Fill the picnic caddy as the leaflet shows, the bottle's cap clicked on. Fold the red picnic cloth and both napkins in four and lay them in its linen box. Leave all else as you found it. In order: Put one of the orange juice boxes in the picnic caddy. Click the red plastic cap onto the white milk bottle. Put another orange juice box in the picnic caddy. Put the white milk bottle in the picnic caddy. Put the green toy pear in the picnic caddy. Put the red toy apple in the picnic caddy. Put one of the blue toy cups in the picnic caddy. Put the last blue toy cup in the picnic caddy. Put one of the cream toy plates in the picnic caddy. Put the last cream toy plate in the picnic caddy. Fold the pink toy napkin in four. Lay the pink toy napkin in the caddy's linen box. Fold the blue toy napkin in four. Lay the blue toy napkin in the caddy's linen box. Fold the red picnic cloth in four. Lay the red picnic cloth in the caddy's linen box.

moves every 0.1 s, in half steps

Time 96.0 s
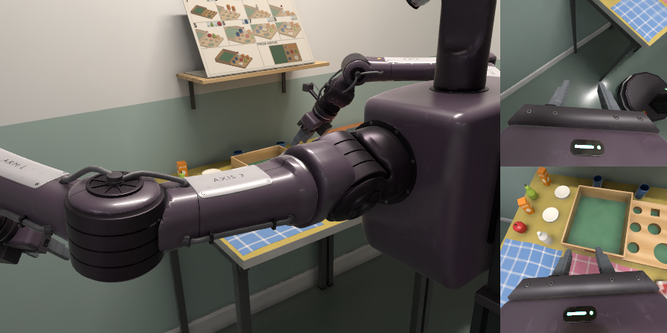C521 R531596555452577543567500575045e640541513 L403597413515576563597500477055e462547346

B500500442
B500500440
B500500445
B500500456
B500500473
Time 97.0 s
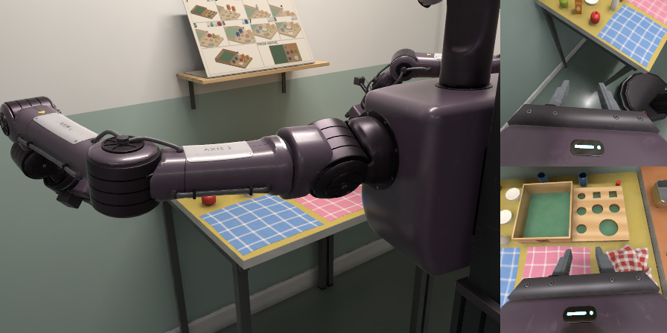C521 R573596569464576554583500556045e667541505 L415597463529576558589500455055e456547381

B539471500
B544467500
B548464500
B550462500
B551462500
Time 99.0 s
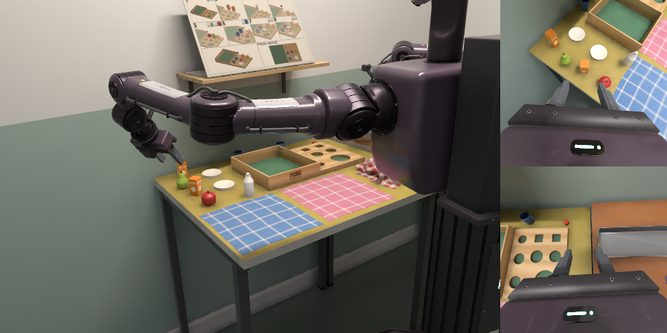C521 R596597638464577553583500556045e690541572 L438597531529577557589500454055e479547449

hold
hold
R481516513 L513512509
R457534528 L519526521
R447544533 L519532526500498500500
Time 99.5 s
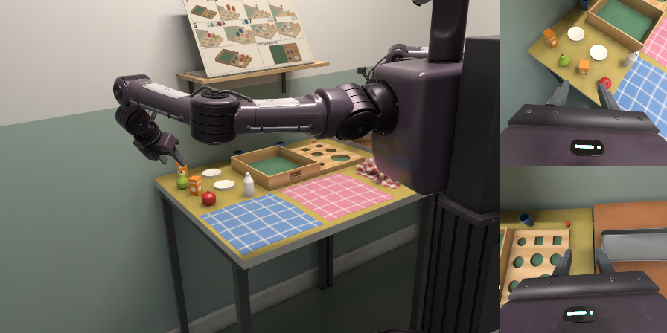C521 R591600641464577553583500556045e685543575 L439600534529577557589500455055e479546448

R449540533 L517532524
R451538531 L519528521
R451538531 L519528521502498501500
R451538531e429516516 L518528523
R451538531e431516510 L518530523500498500500
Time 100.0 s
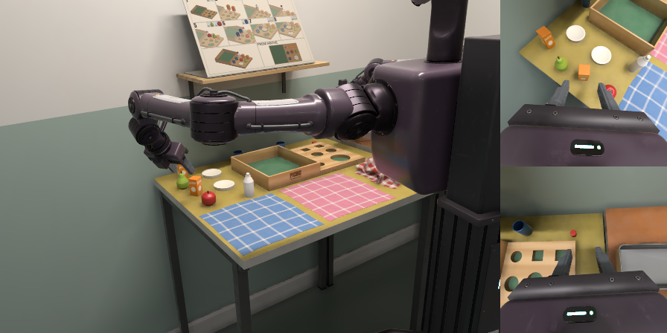C521 R576612650464577553583500556045e668547580 L443609541528577558590500456055e479547448

R449538533e425520508 L518530523
R449538533 L518530523
R451538531 L518530523
R455536529 L516526522500498500500
R474520516 L513516512
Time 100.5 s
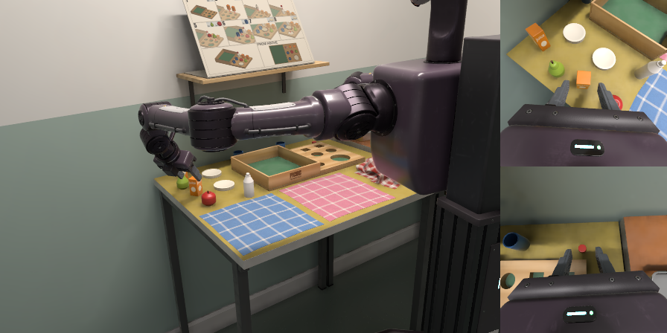C521 R562623659464577553583500556045e648554580 L447617548528577558590499457055e478551450

R495504504
hold
hold
hold
hold
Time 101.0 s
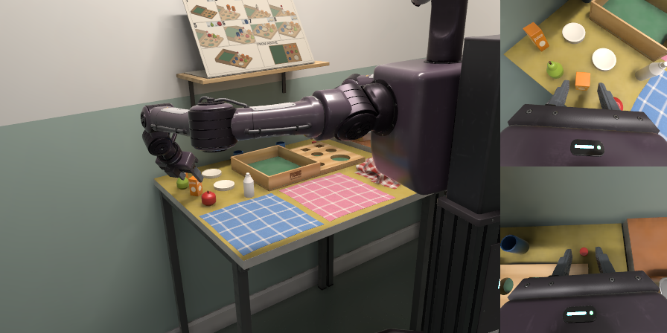C521 R561624660464577553583500556045e646555580 L448618548528577558590499457055e478551450

hold
L505496496
hold
hold
hold
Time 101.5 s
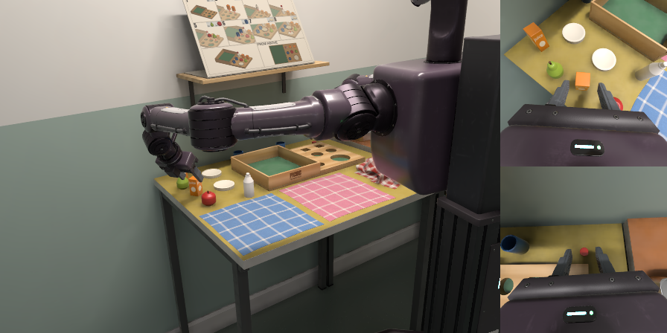C521 R561624660464577553583500556045e646555580 L448618548528577558590500457055e478551450

R500508503 L506508505
R497516508 L510516510500500503500
R495520506500502500500 L511518513
R497520508 L511518515
R497522508 L509518514
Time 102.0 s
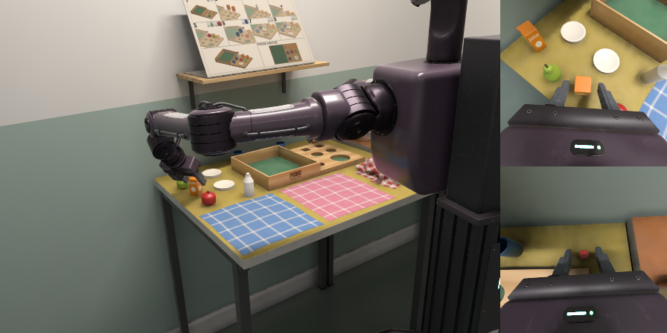C521 R559628662464577553583500555045e642558579 L449622552527577558590500457055e478554452

R498518506 L509516511
R499510502 L508510506
hold
hold
R504496498500500500481 L502496497500500500481
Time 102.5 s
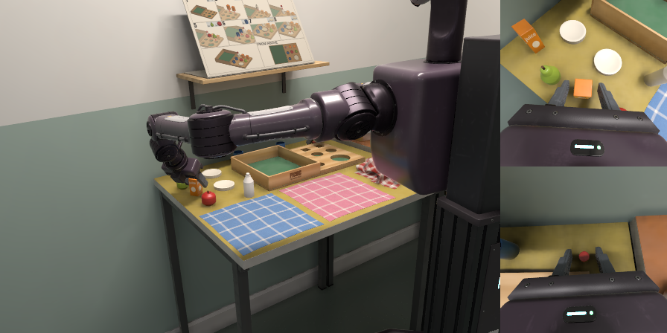C521 R559631663464577554583500555045e639559578 L450625554527577558590500457055e477555453

L504498498
R504498498
hold
hold
hold
R502498497500500500484 L502498497500500500489
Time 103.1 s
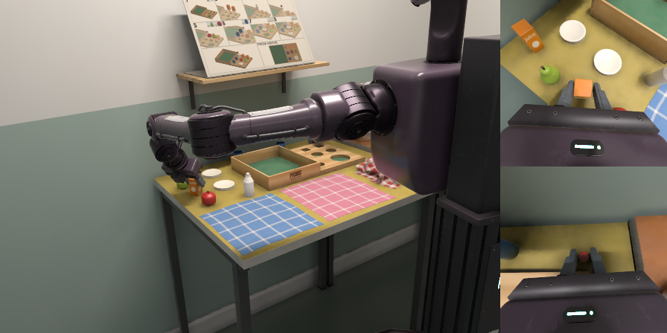C521 R559631663464577553583500556026e639559578 L450625554527577558590500457036e477556453

hold
hold
hold
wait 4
R504490498 L504486498
R504480498 L504472498
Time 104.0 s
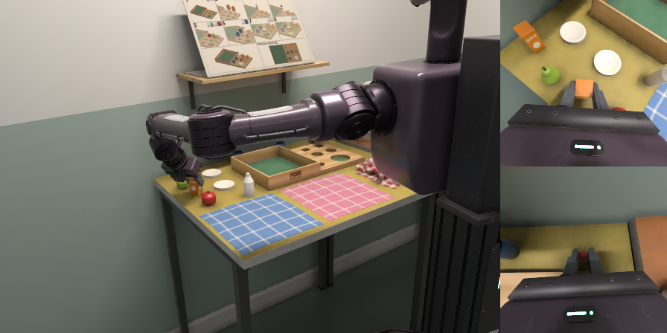C521 R559631663465577553583500556019e639559578 L450624554527577558590500457029e477556453

R504468498 L507452500
R504460498 L513440502
R505456496 L525448506500496500500
R511458495 L533462512500492500500
R516464494e510478503 L539470514502490501500
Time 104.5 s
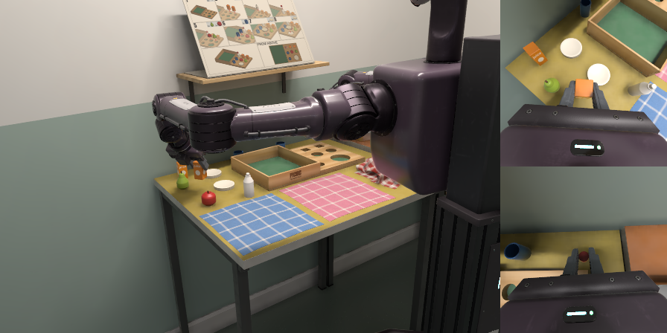C521 R560620663465577554583500556019e642554579 L455611556525577559592500461029e478551451

R524470495e518478503 L543472516503490500500
R526474491 L556484528501486498500
R527476493 L570494543500480500500
R528478495500494500500 L580496550500476500500
R532484493500488500500 L580496550500476500500
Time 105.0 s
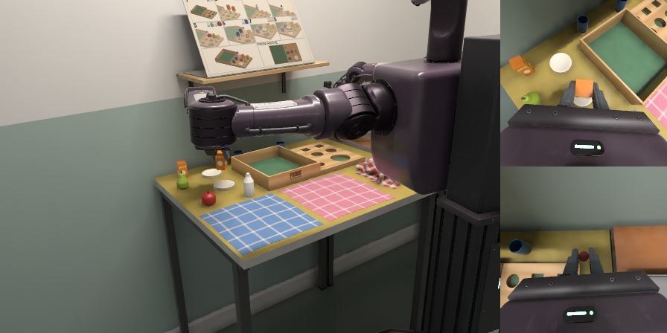C521 R567613662463577552581500558019e651549580 L473608567514577562598500478029e479549449

R534488490499482502500 L578496549502476501500
R534490490499478502500 L579498547502476501500
R534492490500478500500 L579498547500478500500
R534492490500478500500 L577498548500478500500
R534492490500478500500 L578498549500476500500
